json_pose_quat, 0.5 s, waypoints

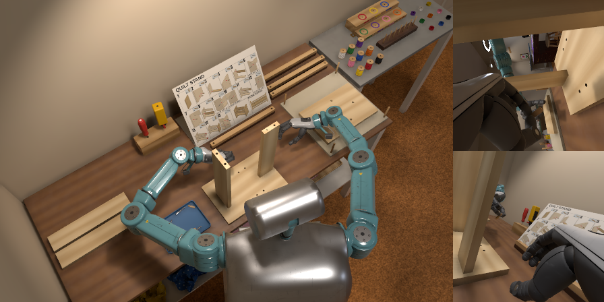R 616 -108 912, -28 56 -78, 36 82 45, 39, tips 16 20 124, 21 73 125, 4 74 126. L 549 140 951, 62 -56 -55, 52 82 -25, 0, tips 18 -37 106, 19 -54 108, 7 -46 62. Base. Camera -297 182 2397, 51 -2 -86, -7 -100 -2
{"right": {"position": [0.616, -0.108, 0.912], "rotation": [0.188, -0.137, -0.935, -0.269], "gripper": 0.039, "thumb": [0.016, 0.020, 0.124], "index": [0.021, 0.073, 0.125], "middle": [0.004, 0.074, 0.126]}, "left": {"position": [0.549, 0.140, 0.951], "rotation": [0.411, 0.187, 0.860, -0.237], "gripper": 0.000, "thumb": [0.018, -0.037, 0.106], "index": [0.019, -0.054, 0.108], "middle": [0.007, -0.046, 0.062]}, "base": [0.000, 0.000, 0.000]}

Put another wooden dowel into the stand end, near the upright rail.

{"right": {"position": [0.616, -0.107, 0.913], "rotation": [0.185, -0.138, -0.935, -0.270], "thumb": [0.015, 0.020, 0.124], "index": [0.021, 0.074, 0.126]}, "left": {"position": [0.556, 0.090, 0.911], "rotation": [0.502, 0.365, 0.755, -0.212], "thumb": [0.019, -0.046, 0.102], "index": [0.022, -0.042, 0.099], "middle": [0.007, -0.045, 0.063]}, "base": [0.000, -0.001, 0.000]}
